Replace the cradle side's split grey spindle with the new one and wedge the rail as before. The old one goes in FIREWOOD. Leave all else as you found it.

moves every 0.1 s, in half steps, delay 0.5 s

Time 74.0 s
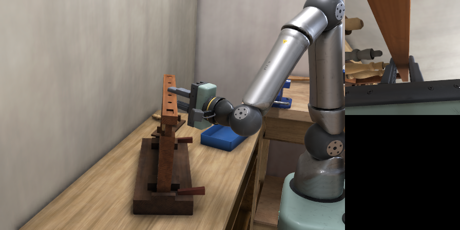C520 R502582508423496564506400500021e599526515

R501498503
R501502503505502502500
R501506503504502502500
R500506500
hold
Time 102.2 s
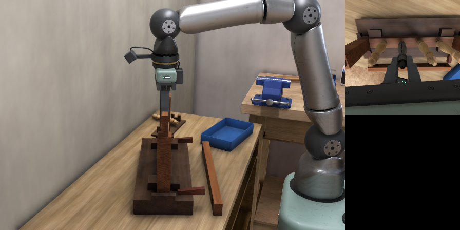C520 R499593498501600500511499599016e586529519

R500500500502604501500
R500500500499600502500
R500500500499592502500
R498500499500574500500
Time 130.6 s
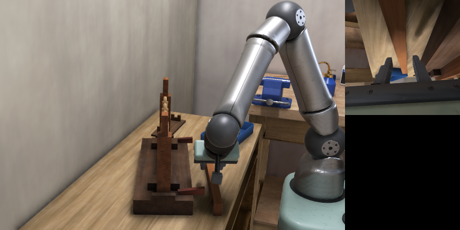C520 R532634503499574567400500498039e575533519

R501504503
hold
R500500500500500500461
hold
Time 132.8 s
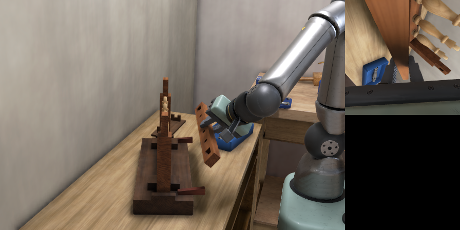C520 R525600507445550567432427499021e619524515

R440468498501498542500
R452490499500500524500
R461504500
R470508500501500503500
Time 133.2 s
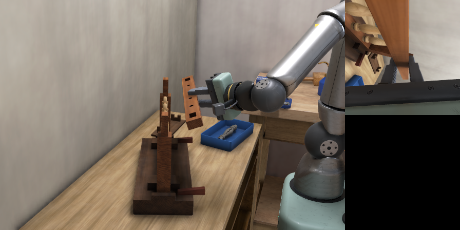C520 R513580507427516566479402500021e617524515

R481506498
hold
R502498501
hold
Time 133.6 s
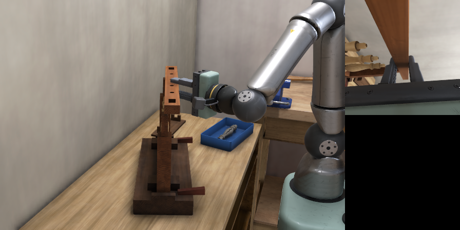C520 R502576507425500566500400500021e601525518

hold
R500504500
R502508501
R502510501
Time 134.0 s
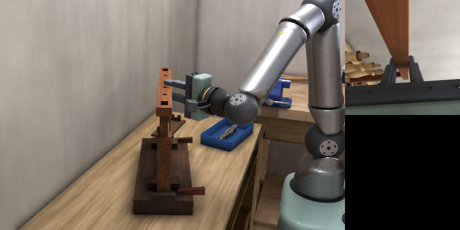C520 R499577507425500566500400500021e598526518

R502510501
R500512500
R500512500
R500512500e484504506
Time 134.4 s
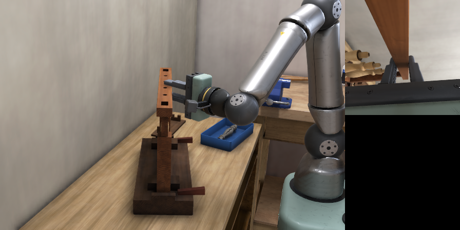C520 R499578507425500566500400499021e598526518

R500512500e486504507
R500512500e488502503
R500510500e490502502
hold
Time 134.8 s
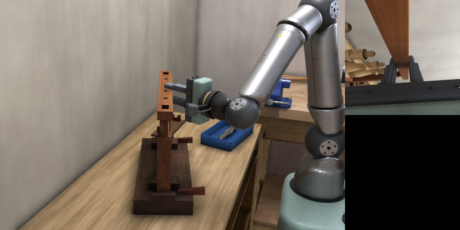C520 R500580507425500566500400500021e596526518

hold
hold
hold
R500502500
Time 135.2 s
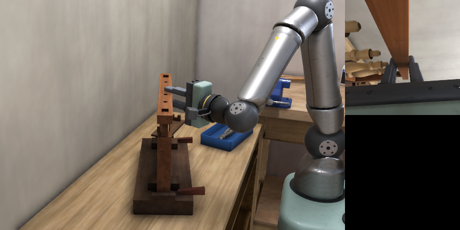C520 R500582507425500566500400500021e593527519

R500506500
R500510500
R500512500
R500514500
R500514500
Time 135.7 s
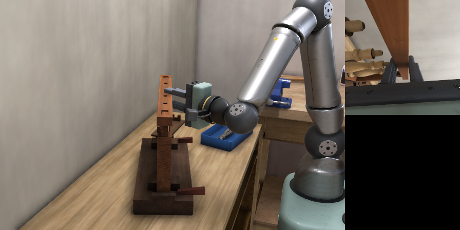C520 R500583507425500566500400500021e593527520

R500514500
R500514500
R500514500
R500512500
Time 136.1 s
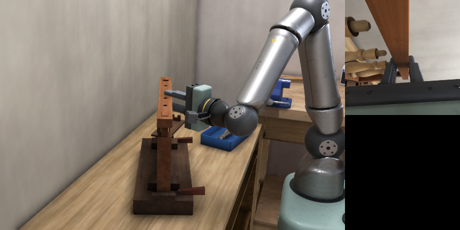C520 R500585507425500566501400501021e591527520

R500512500
R500514500
R500514500
R500512500
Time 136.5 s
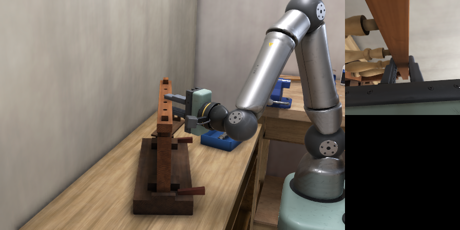C520 R500588507425500566500400500021e588528520

R500514500
R500512500
hold
R498500499500500500500
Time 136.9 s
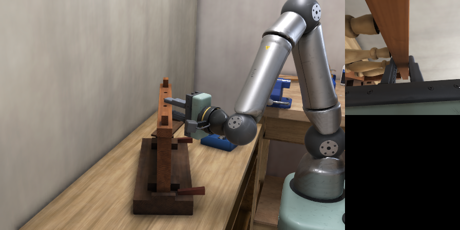C520 R500590507425500566500400500021e585529520

R500500500
hold
hold
hold
hold
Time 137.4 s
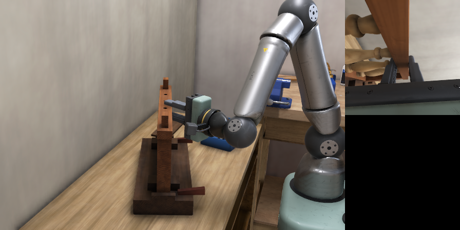C520 R500591507425499566501400500021e584530520

R500500500501500498500
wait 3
R500500500500498500516
hold
hold
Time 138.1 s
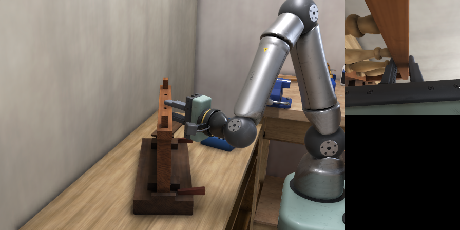C520 R500591507425500566500400500021e585529520

hold
R503500499
R515500487
R529502474
R538504462494502499500
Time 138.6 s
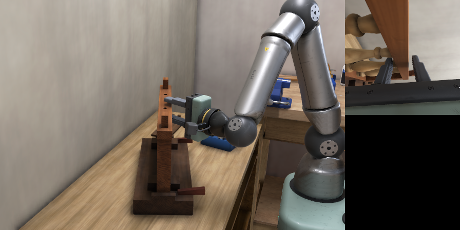C520 R500591507424500565500400500037e585529520

R543510458485504495500
R536522457466506492500
R527534459450508489493
R522540460445510487500
R523542458443510486500
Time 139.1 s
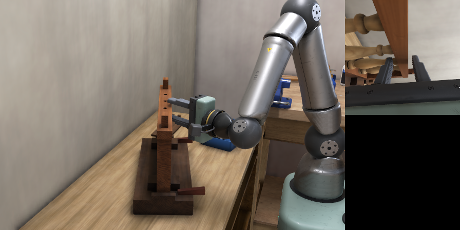C520 R504591503425500566500400500037e586529518

R523544458441510485500
R523544458441510485500
R521544457441510485500
R521544457440510487500
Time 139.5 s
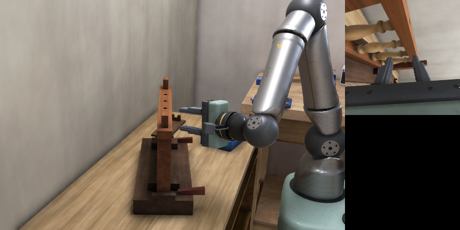C520 R511597494429524566494404529030e590528517

R521544457442510488500
R521544457443510486500
R520546459442510483500
R520544461443510486500
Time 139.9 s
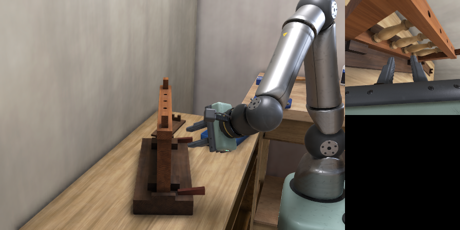C520 R516607484438558553489427567030e598526517

R515540465448508488500
R513532471458506490500
R505518483476504494500
hold
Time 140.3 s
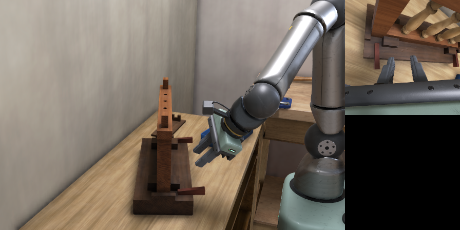C520 R521616475449582526490464593030e607525517

hold
hold
R493516501
R487532501500498500500
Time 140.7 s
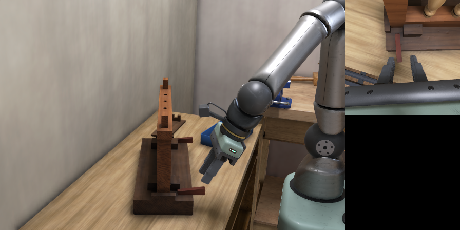C520 R524624468456590499494499600030e611524516

R483536499
R487528499e448506519
R492518499
hold
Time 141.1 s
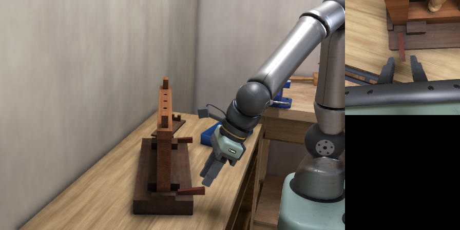C520 R524625467457590498494500600030e609524517

hold
hold
R500500500500500500470
hold
